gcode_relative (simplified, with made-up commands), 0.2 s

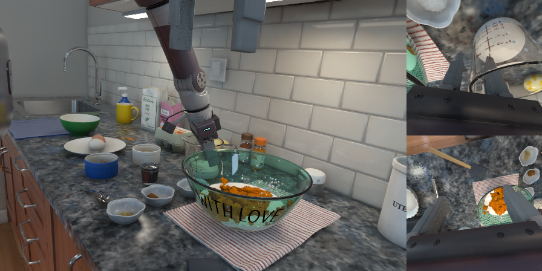R 334 -106 348, 0 0 -100, 0 100 0, 94. L 625 178 72, 36 -5 -93, 39 91 10, 36. Camera 118 -350 322, 65 72 -25, 75 -65 8

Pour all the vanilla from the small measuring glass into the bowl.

T2 G91 G1 X-6.4 Y0.8 Z14.8
